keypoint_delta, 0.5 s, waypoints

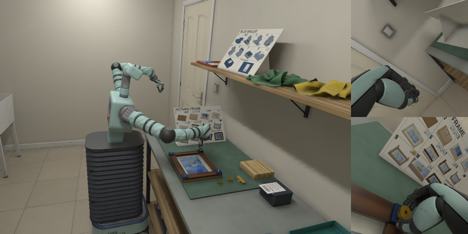R 218 737 1487, 0 100 0, 6 0 100, 27, tips 12 20 105, 20 59 105, 5 59 105. L -116 479 2088, 1 100 0, -96 1 -27, 0, tips 12 -36 104, 20 -41 105, 6 -43 105. Base. Camera 1635, 2 33 95, 100 -5 0

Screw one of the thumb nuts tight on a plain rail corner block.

R500500501531500518469500481t500504500i500496500m500496500 L500500501t500497499i500501499m500502499 B500500500
